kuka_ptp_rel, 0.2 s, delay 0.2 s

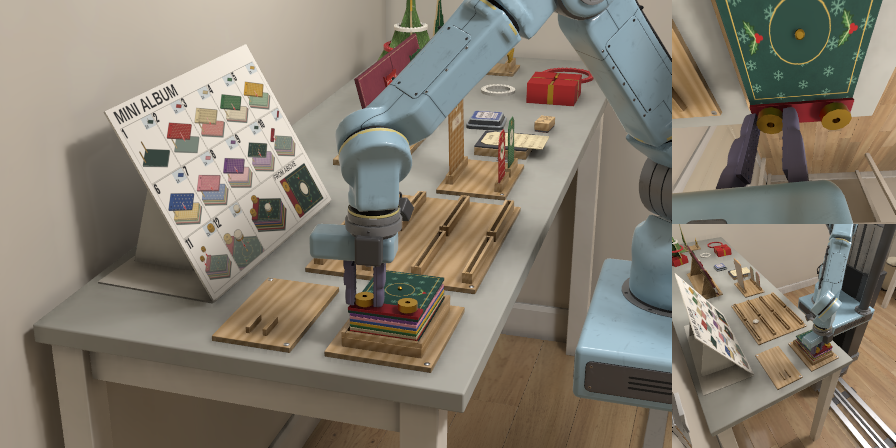R joints -50 32 -5 99 -11 56 -70, 417 374 68, 0 1 -100, -99 -13 0, 23. Torso joints 418. Camera 27 1584 683, 32 -87 -38, -94 -33 -2

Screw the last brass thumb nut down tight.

PTP_REL {A1 -4.25, A2 1.56, A3 -6.23, A4 -1.64, A5 3.98, A6 2.30, A7 18.50}
GRIP(17.6)
